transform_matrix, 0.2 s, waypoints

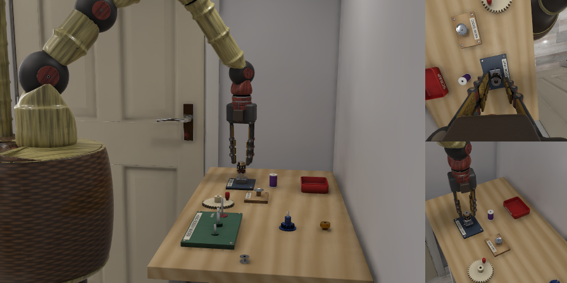R 643 -91 94, 1 -1 -100, -59 80 -1, 38. Base. Camera -414 -1369 453, 58 79 -18, 81 -59 0
matrix: -0.805 -0.594 0.008 0.643 -0.594 0.805 -0.007 -0.091 -0.002 -0.011 -1.000 0.094; gripper: 0.038
base: 0.000 0.000 0.000

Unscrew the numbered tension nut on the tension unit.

matrix: -0.805 -0.594 0.010 0.642 -0.594 0.805 -0.008 -0.091 -0.004 -0.012 -1.000 0.093
